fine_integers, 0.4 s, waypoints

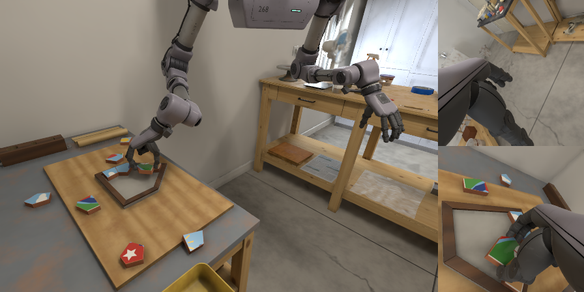R 217 -492 67, 0 0 -100, -19 -98 0, 49, tips 14 15 124, 23 78 125, 5 79 125, -12 43 55, -28 40 51. L 306 323 161, -2 19 -98, -100 -2 1, 96, tips 15 12 123, 26 -105 124, 5 -106 125, -16 -106 122, -40 -102 103. Base. Camera 912 -427 485, -86 23 -46, 25 97 3
21714,-49226,6695,-31261,2927,-4,4868,1429,1469,12424,2332,7818,12506,500,7856,12482,-1180,4302,5541,-2777,4025,5055,30580,32311,16126,-21487,21024,2202,9600,1502,1199,12308,2592,-10543,12444,500,-10619,12530,-1612,-10634,12168,-3972,-10202,10318,0,0,0

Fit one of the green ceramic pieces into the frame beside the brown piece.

21750,-49479,6816,-31269,2921,-29,3387,1513,2672,12260,2242,7191,12455,500,7333,12381,-1169,4306,5533,-2756,4033,5048,30612,32090,16085,-21492,21026,2202,9600,1500,1196,12309,2592,-10541,12444,500,-10618,12530,-1612,-10634,12168,-3972,-10201,10319,26,923,74
